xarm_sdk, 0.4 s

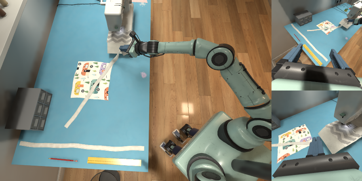R 725 -33 929, 79 33 -52, 39 -92 1, 2. L 172 410 1118, 81 -3 -59, -7 -100 -5, 94. Camera 285 237 1646, 25 -20 -95, -67 -74 -2
right.set_servo_cartesian([725.3, -33.2, 928.8, 179.0, -58.9, 24.0])
right.set_gripper_position(15)
left.set_servo_cartesian([171.7, 409.8, 1117.6, -175.5, -53.8, -7.6])
left.set_gripper_position(850)

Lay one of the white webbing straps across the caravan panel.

right.set_servo_cartesian([708.9, -95.2, 835.2, 180.1, -50.6, 27.6])
right.set_gripper_position(0)
left.set_servo_cartesian([171.8, 409.9, 1117.7, -175.5, -53.8, -7.6])
